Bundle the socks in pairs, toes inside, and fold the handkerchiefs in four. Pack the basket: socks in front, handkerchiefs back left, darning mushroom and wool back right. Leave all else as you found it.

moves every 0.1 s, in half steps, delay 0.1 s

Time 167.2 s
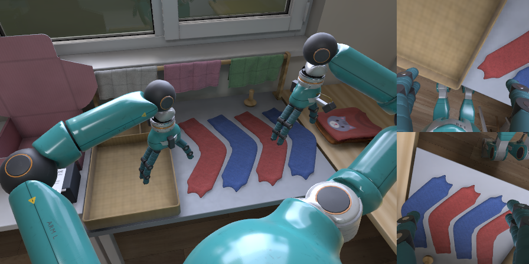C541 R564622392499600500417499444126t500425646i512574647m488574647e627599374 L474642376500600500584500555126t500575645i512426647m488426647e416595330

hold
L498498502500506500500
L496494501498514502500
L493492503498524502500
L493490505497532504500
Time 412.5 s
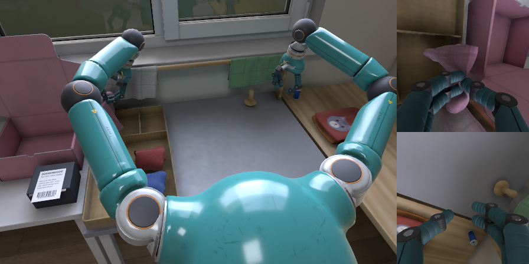C541 R575634468497598517434485574027t500478646i512521646m488521647e628603409 L414634451449586490416448483000t500505643i512494645m488494645e423592386

L494510499
L494510499
L494510499
L494510499500500502500
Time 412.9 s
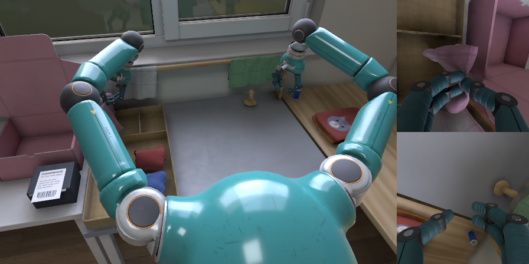C541 R575634468497598517434485574027t500478646i512521646m488521647e628603409 L413636451449586490416448483000t500505643i512494645m488494645e423592385

L494510499
L494510499
L494510499
L494510499
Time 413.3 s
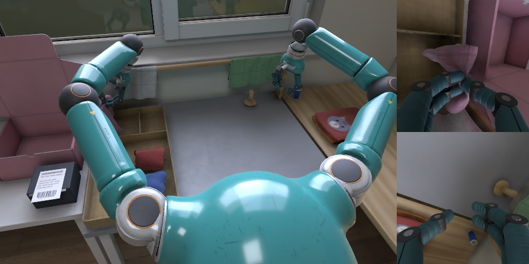C541 R575635468497598517434485574027t500478646i512521646m488521647e628603409 L412638451448585490417447484000t500505643i512494645m488494645e422593385

L494510499
L492510499500500502500
L492508499
L492508499
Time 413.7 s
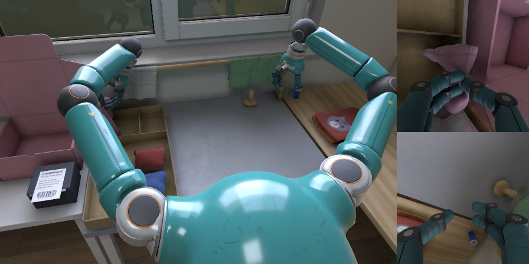C541 R575634468497598517434485574027t500478646i512521646m488521647e628603409 L411640451448585490417447484000t500505643i512494645m488494645e421594385

L492508499
L492508499500500502500
L492506499
L492506499
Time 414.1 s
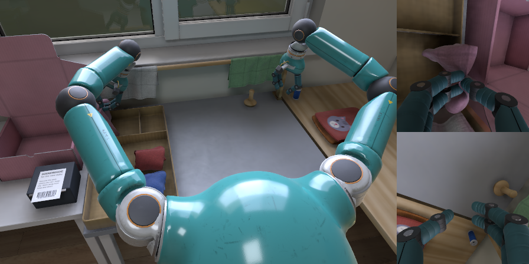C541 R575634468497598517434485574027t500478646i512521646m488521647e628603409 L409642451447584490417446484000t500505643i512494645m488494645e420595385

L490506498
L490506498500500502500
L490506498
L492506499
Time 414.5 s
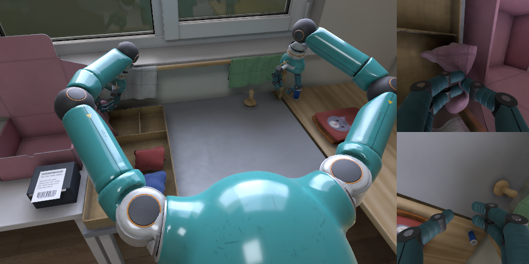C541 R575634468497598517434485574027t500478646i512521646m488521647e628603409 L407643450447584489418445484000t500505643i512494645m488494645e419596384

L492506497500500502500
L492508497
L492510499
L492510499
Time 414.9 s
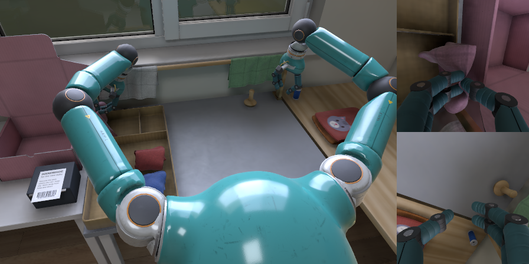C541 R575634468497598517434485574027t500478646i512521646m488521647e628603409 L405645450445583489418444484000t500505643i512494645m488494645e418596384

L492508499
L494508499500500502500
L498510500e502496500
L500512500
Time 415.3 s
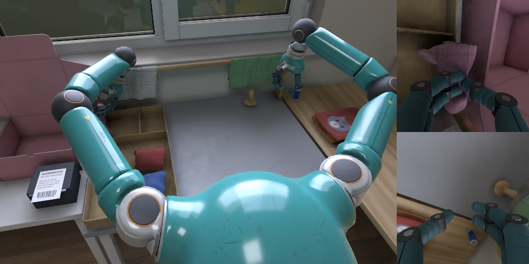C541 R575634468497598517434485574027t500478646i512521646m488521647e628603409 L403647449445583489419444484000t500505643i512494645m488494645e417597383

L500510500
L498512500
L498512500
L500512500
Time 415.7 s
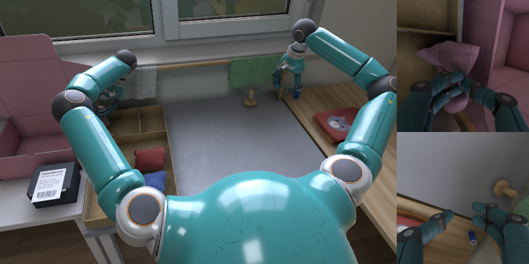C541 R575635468497598517434485574027t500478646i512521646m488521647e628603409 L403649449445583489419444484000t500505643i512494645m488494645e417597383

L500510500
L500506500
hold
hold
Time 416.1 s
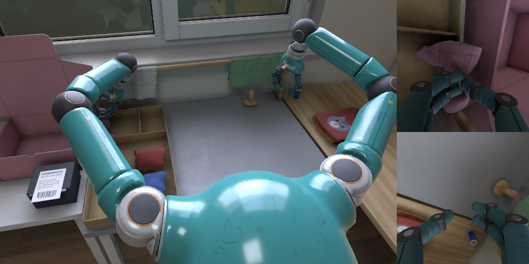C541 R575635468497598517434485574027t500478646i512521646m488521647e628603409 L403651449445583489419444484000t500505643i512494645m488494645e416598384

hold
L508502501
L518504503
L527504507
L531504507
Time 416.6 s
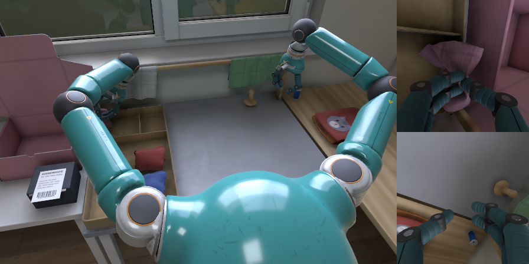C541 R575634468497598517434485574027t500478646i512521646m488521647e628603409 L406652450445583489419444484000t500505643i512494645m488494645e417598384

L531504507
L532504505
L532504505
L531506507500500498500
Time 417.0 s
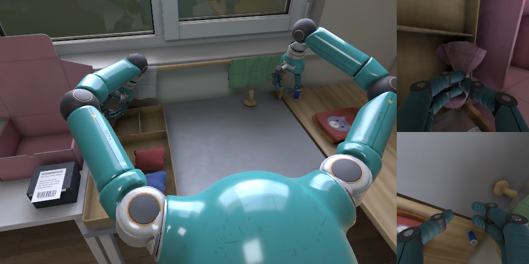C541 R575634468497598517434485574027t500478646i512521646m488521647e628603409 L413653451445583489419444484000t500505643i512494645m488494645e420599387

L531508507
L532510505501500496500
L530510505501500496500
L529508507501500496500
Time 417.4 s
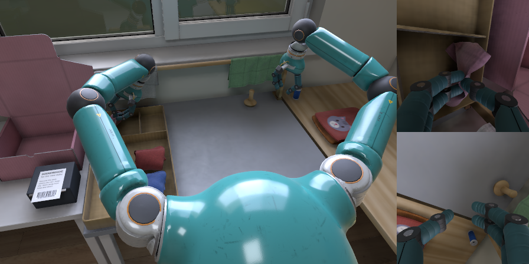C541 R575635468497598517434485574027t500478646i512521646m488521647e628603409 L420655452447584489418445484000t500505643i512494645m488494645e423599389

L531510507501500496500
L529512507501500496500
L527514507501500494500
L528514505501500494500
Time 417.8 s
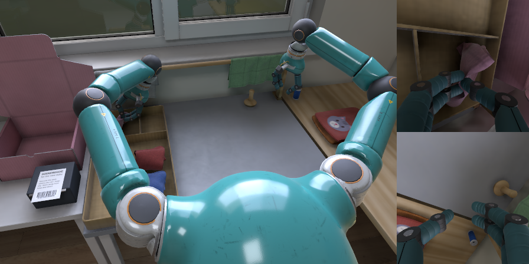C541 R575635468497598517434485574027t500478646i512521646m488521647e628603409 L426657454449585490416448483000t500505643i512494645m488494645e426601391

L528514505501500494500
L527514507501500494500
L523512506501500494500
L518508503
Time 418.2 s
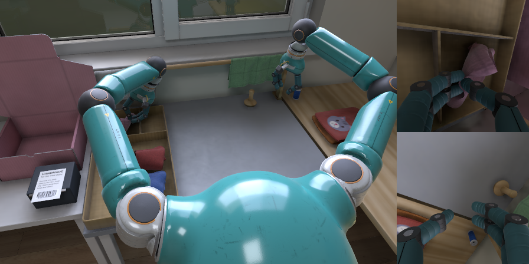C541 R575634468497598517434485574027t500478646i512521646m488521647e628603409 L432660455453588490414452483000t500506643i512494645m488494645e428602393

L508504501
hold
L500500500
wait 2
L504500501
L510500502500500502500
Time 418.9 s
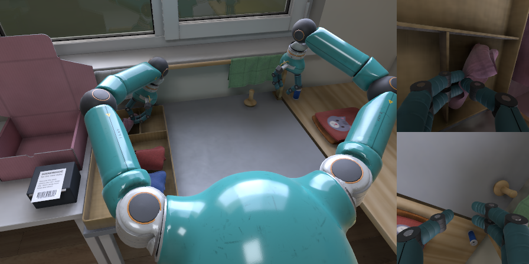C541 R575634468497598517434485574027t500478646i512521646m488521647e628603409 L434661455454588490414453483000t500506643i512494645m488494645e429603394

L512500502499500504500
L512498502
L512498502499500504500
L512500504
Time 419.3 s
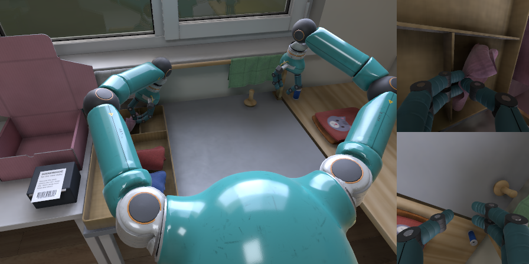C541 R575635468497598517434485574027t500478646i512521646m488521647e628603409 L436661456452587490414451483000t500506643i512494645m488494645e431603395

L512500504499500504500
L512500502
L512500502500500502500
L512500502499500504500
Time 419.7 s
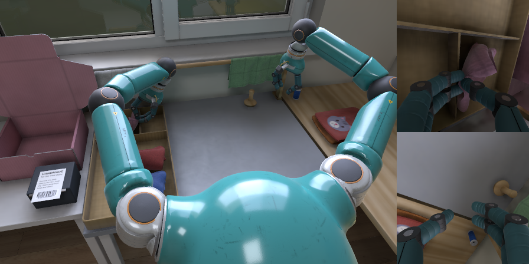C541 R575635468497598517434485574027t500478646i512521646m488521647e628603409 L439661456450586490416449483000t500505643i512494645m488494645e434603396

L512500502
L512500502500500502500
L510498502500500502500
L512498502499500504500
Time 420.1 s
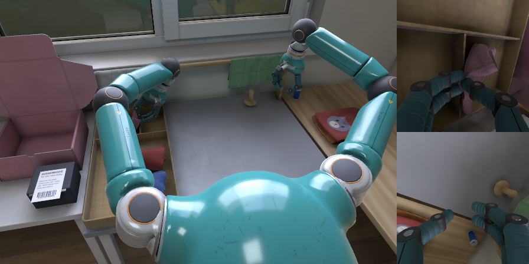C541 R575634468497598517434485574027t500478646i512521646m488521647e628603409 L441661457448585490417447484000t500506643i512494645m488494645e436603397

L512500502499500504500
L512500504499500504500
L510500504
L508500501500500502500
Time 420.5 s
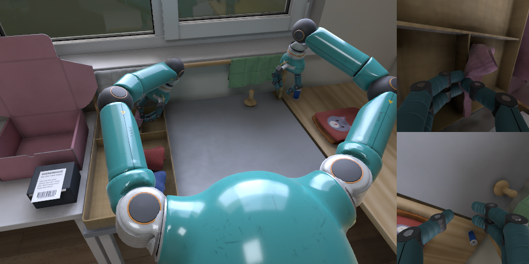C541 R575634468497598517434485574027t500478646i512521646m488521647e628603409 L443660457446583489418445484000t500506643i512494645m488494645e439604398

hold
hold
hold
L510500502
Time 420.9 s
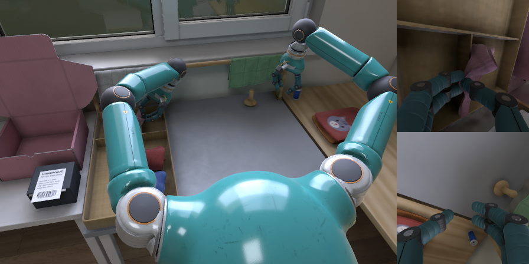C541 R575634468497598517434485574027t500478646i512521646m488521647e628603409 L444660457445583489419444484000t500506643i512494645m488494645e440604399

L520500503
L530502505
L534502506
L533502508e531500507
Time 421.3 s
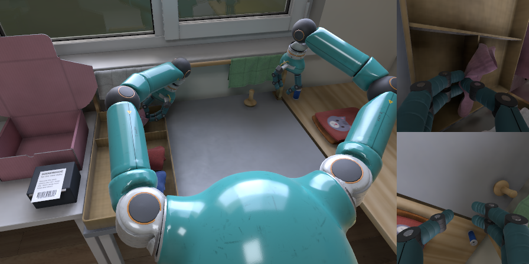C541 R575634468497598517434485574027t500478646i512521646m488521647e628603409 L449661458445583489419444484000t500506643i512494645m488494645e443604400

L533500508e534492504
L534500506e537490506
L534502506e536496506
L533502508
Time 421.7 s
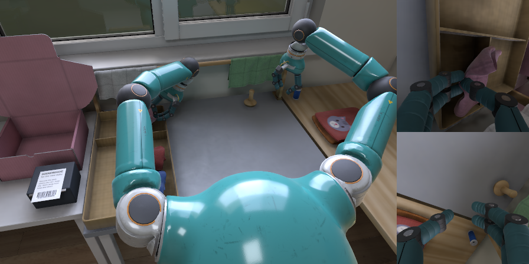C541 R575634468497598517434485574027t500478646i512521646m488521647e628603409 L456661460445583489419444484000t500506643i512494645m488494645e451604401

L536502506500500498500t500492497
L536504504
L534506504500500498500m500506498
L534508506m500506497
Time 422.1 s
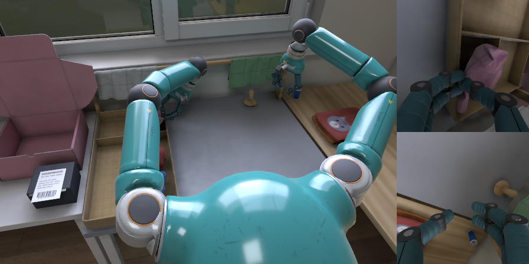C541 R575634468497598517434485574027t500478646i512521646m488521647e628603409 L464661461446583489418444483000t500505643i512494645m488494645e458604403

L534508506500500498500i500507497m500507497
L534506504501500496500t500492496
L534504504
L532508505500500498500
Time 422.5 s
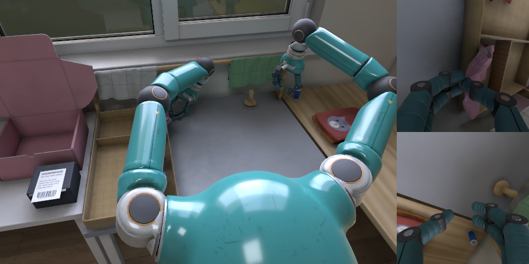C541 R575635468497598517434485574027t500478646i512521646m488521647e628603409 L471662462447584489417446483000t500505643i512494645m488494645e464607404

L530514505501500496500
L528518503
L526520502501500496500
L522516504
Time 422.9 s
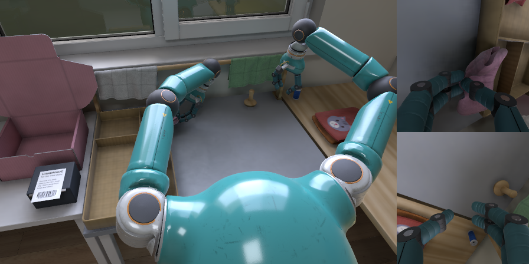C541 R575634468497598517434485574027t500478646i512521646m488521647e628603409 L478666462449585489416448483000t500505643i512494645m488494645e470610404

L516512503503500496500
L508506501
L502502500
hold
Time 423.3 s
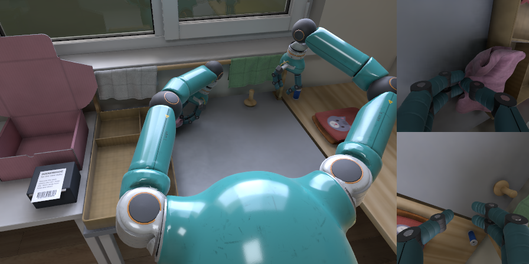C541 R575634468497598517434485574027t500478646i512521646m488521647e628603409 L481668463451587490415450482000t500505643i512494645m488494645e472611404

hold
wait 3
L508504501
L518508503500500498500
L526512502501502496500
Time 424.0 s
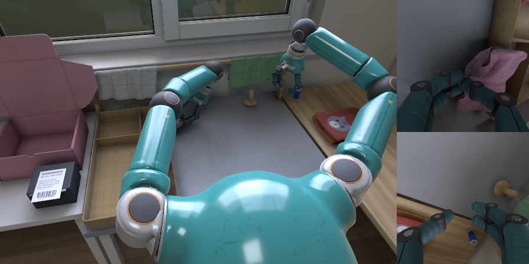C541 R575634468497598517434485574027t500478646i512521646m488521647e628603409 L481668463451587490415450482000t500505643i512494645m488494645e473612404

L530514503501500496500
L530514503
L532510503500500498500
L534506506
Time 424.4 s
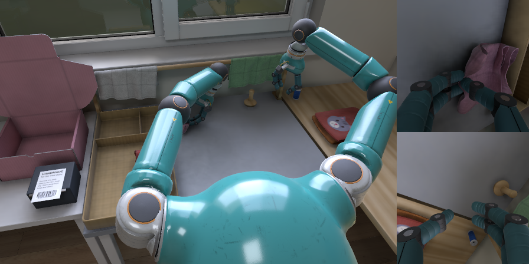C541 R575634468497598517434485574027t500478646i512521646m488521647e628603409 L488671464453588490414452482000t500505643i512494645m488494645e479615404

L532506505
L522504502
L512502500
hold
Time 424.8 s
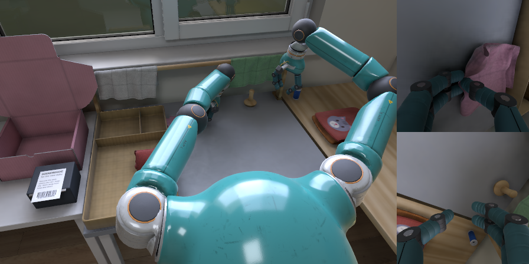C541 R575635468497598517434485574027t500478646i512521646m488521647e628603409 L494672464454588491414453483000t500505643i512494645m488494645e491621401

hold
hold
L507500497501500496500
L513498494501500492500
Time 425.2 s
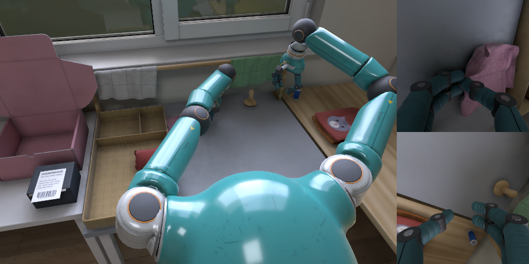C541 R575634468497598517434485574027t500478646i512521646m488521647e628603409 L494672464454588491414453483000t500505643i512494645m488494645e492622401

L517498493502500490500
L524500490502500488500
L526500490502500486500
L524498490502500486500
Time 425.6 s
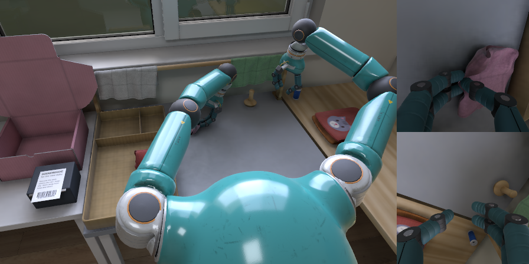C541 R575635468497598517434485574027t500478646i512521646m488521647e628603409 L498672463460591492411459482000t500505643i512494645m488494645e484616403

L522500489502500488500
L522500489502500488500
L524500490502500486500
L524500492502500486500
